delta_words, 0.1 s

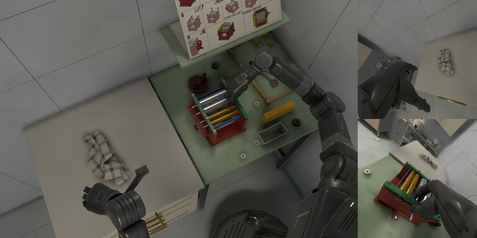R 195 1187 640, -4 100 -2, -89 -5 -46, 8, tips 15 36 124, 23 59 125, 6 59 124, -10 43 56, -22 41 51. L -232 942 173, 0 100 0, 89 0 -45, 96, tips 15 12 123, 21 -106 124, 4 -106 125, -13 -107 122, -28 -104 102. Base. Camera 1329, -3 91 42, 100 3 0

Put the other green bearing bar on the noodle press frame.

R right 0 tipaway 0 close 8t500507498i499496499m500497499r500500500l501499500 L right 0 tipaway 0
